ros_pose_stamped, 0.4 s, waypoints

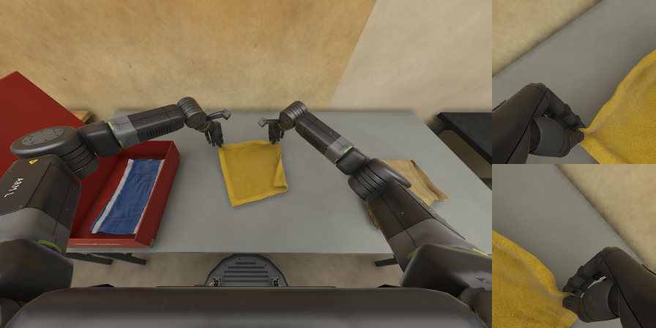R 625 -124 58, -8 -1 -100, 97 21 -8, 0, tips 15 38 125, 21 53 126, 6 52 126, -13 47 122, -28 49 109. L 573 113 89, -18 -16 -97, -98 8 17, 0, tips 15 -43 124, 21 -51 126, 4 -49 126, -13 -47 122, -28 -49 109. Base. Head 0 52. Camera 80 0 600, 60 0 -80, 0 -100 0
right_pose: {position: {x: 0.6247, y: -0.1243, z: 0.0578}, orientation: {x: -0.627, y: -0.778, z: 0.031, w: 0.027}}
right_gripper: {position: 0.0000}
right_thumb: {thumb_x: 0.0148, thumb_y: 0.0383, thumb_z: 0.1250}
right_index: {index_x: 0.0215, index_y: 0.0530, index_z: 0.1261}
right_middle: {middle_x: 0.0056, middle_y: 0.0525, middle_z: 0.1265}
right_ring: {ring_x: -0.0128, ring_y: 0.0469, ring_z: 0.1221}
right_little: {little_x: -0.0280, little_y: 0.0489, little_z: 0.1087}
left_pose: {position: {x: 0.5731, y: 0.1130, z: 0.0889}, orientation: {x: 0.677, y: -0.726, z: -0.003, w: 0.124}}
left_gripper: {position: 0.0000}
left_thumb: {thumb_x: 0.0148, thumb_y: -0.0426, thumb_z: 0.1238}
left_index: {index_x: 0.0213, index_y: -0.0510, index_z: 0.1259}
left_middle: {middle_x: 0.0044, middle_y: -0.0487, middle_z: 0.1258}
left_ring: {ring_x: -0.0128, ring_y: -0.0466, ring_z: 0.1218}
left_little: {little_x: -0.0278, little_y: -0.0492, little_z: 0.1091}
base: {forward: 0.0000, left: 0.0000, turn_left: 0.000}
head: {pan: 0.001, tilt: 0.900}

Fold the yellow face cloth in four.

right_pose: {position: {x: 0.5921, y: -0.1297, z: 0.0979}, orientation: {x: -0.646, y: -0.763, z: 0.011, w: 0.015}}
right_thumb: {thumb_x: 0.0214, thumb_y: 0.0820, thumb_z: 0.0996}
right_index: {index_x: 0.0188, index_y: 0.0281, index_z: 0.1133}
right_middle: {middle_x: 0.0049, middle_y: 0.0379, middle_z: 0.1184}
right_ring: {ring_x: -0.0128, ring_y: 0.0467, ring_z: 0.1220}
left_pose: {position: {x: 0.5549, y: 0.1110, z: 0.1281}, orientation: {x: 0.680, y: -0.726, z: 0.020, w: 0.100}}
left_thumb: {thumb_x: 0.0205, thumb_y: -0.0817, thumb_z: 0.1002}
left_index: {index_x: 0.0185, index_y: -0.0260, index_z: 0.1129}
left_middle: {middle_x: 0.0052, middle_y: -0.0367, middle_z: 0.1181}
left_ring: {ring_x: -0.0128, ring_y: -0.0465, ring_z: 0.1218}
base: {forward: 0.0001, left: 0.0000, turn_left: 0.000}
head: {pan: 0.001, tilt: 0.898}
